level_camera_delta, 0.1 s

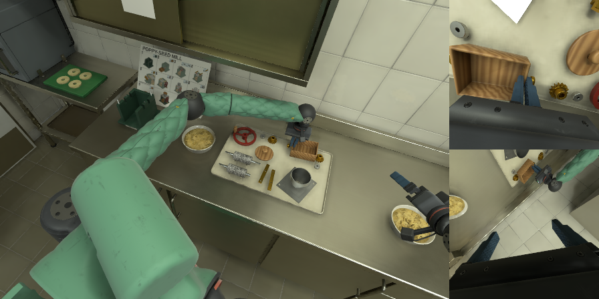R 545 585 338, 12 50 86, -78 -49 39, 110. L 391 943 789, 1 100 0, -95 1 32, 5. Base. Camera 999, 4 79 62, 100 -5 0

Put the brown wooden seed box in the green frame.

R500500500500500500500 L501496500501499501495 B500500500
